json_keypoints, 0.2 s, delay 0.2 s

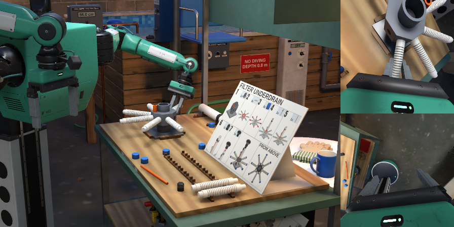R 460 -350 355, 0 0 -100, 0 -100 0, 110. L 160 626 91, -11 -48 -87, -96 -17 22, 22. Base. Camera 1329 -1157 698, -53 80 -28, 83 55 -1
{"right": {"points": [459.9, -349.7, 475.0, 459.6, -284.6, 355.1, 459.6, -414.6, 355.0]}, "left": {"points": [172.6, 683.9, 195.1, 139.2, 622.1, 95.5, 180.0, 629.4, 86.3]}, "base": [0.0, 0.0, 0.000]}

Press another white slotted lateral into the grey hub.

{"right": {"points": [459.7, -349.1, 475.0, 459.4, -284.1, 355.1, 459.4, -414.1, 355.0]}, "left": {"points": [172.9, 681.9, 194.5, 132.5, 617.9, 97.1, 187.7, 627.6, 84.7]}, "base": [0.0, 0.6, 0.001]}
